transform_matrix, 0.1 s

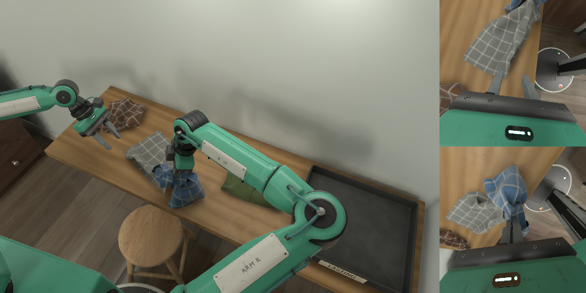R 505 -116 144, -15 27 -95, -87 -49 0, 3. L 567 147 115, -7 -54 -84, -99 14 -1, 42. Base. Camera 85 -393 927, 57 18 -80, 31 -95 0
right matrix: 0.472 -0.869 -0.147 0.505 -0.827 -0.495 0.268 -0.116 -0.305 -0.005 -0.952 0.144; gripper: 0.003
left matrix: -0.119 -0.991 -0.065 0.567 -0.828 0.136 -0.544 0.147 0.548 -0.011 -0.836 0.115; gripper: 0.042
base: 0.000 0.000 0.000

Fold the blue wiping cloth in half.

right matrix: 0.504 -0.849 -0.158 0.515 -0.808 -0.528 0.262 -0.126 -0.306 -0.004 -0.952 0.146; gripper: 0.000
left matrix: -0.115 -0.991 -0.071 0.563 -0.816 0.135 -0.563 0.146 0.567 -0.006 -0.824 0.116
base: 0.000 0.000 0.001
